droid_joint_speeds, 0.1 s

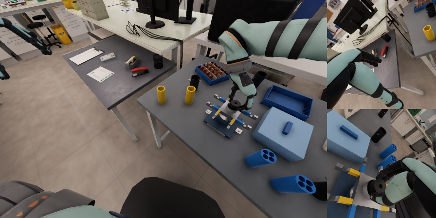R joints 117 43 -99 81 -111 144 -37, 483 -146 124, 0 0 -100, -80 -60 0, 27, tips 10 21 104, 19 59 105, 5 62 106. L joints -26 95 91 121 150 -125 79, 319 388 324, 0 0 -100, -100 0 0, 81, tips 13 10 103, 18 -89 104, 3 -90 105. Torso joints 182. Base. Camera 178 23 440, 56 20 -80, 26 -96 -5

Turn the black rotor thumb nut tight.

[0.00, 0.00, -0.01, -0.01, 0.00, 0.00, -0.01, 0.63, -0.009, -0.019, 0.001, 0.000, 0.000, 0.000, 0.004, 0.016, 0.001, 0.00, 0.01, -0.01, 0.00, -0.01, 0.01, 0.00, 0.00, 0.000, 0.000, 0.000, 0.000, 0.000, 0.000, 0.000, 0.000, 0.000, 0.000, 0.000, 0.000, 0.00]
